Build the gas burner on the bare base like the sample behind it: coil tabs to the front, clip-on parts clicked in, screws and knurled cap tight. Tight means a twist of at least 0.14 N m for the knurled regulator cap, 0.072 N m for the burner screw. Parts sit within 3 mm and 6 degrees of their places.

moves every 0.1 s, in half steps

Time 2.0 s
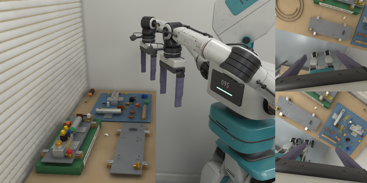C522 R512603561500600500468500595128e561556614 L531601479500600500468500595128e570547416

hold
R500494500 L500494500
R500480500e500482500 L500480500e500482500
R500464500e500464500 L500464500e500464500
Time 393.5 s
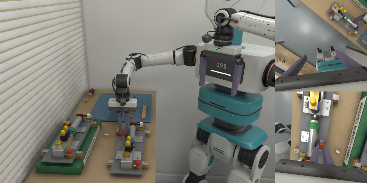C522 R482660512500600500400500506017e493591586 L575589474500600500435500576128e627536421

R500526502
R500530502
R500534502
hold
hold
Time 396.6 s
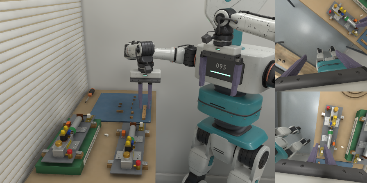C522 R508621504499600500400499506025e491573575 L575589474500600500435500576128e627536422

R544482486e502472476
R529490490e501482486
R515494495e502490492
R507498498
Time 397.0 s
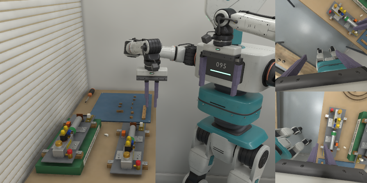C522 R514619502500600500400500506025e492569572 L575589474500600500435500576128e627535421

hold
hold
hold
hold
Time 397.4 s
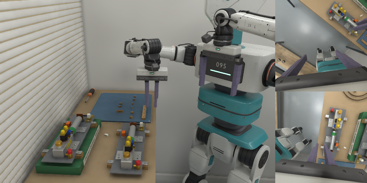C522 R514619502500600500400500506025e492569572 L575589474500600500435500576128e627535421

hold
hold
hold
hold
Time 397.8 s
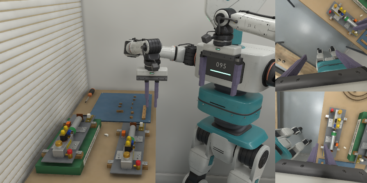C522 R514619502500600500400500506025e492569572 L575589474500600500435500576128e627535421

done
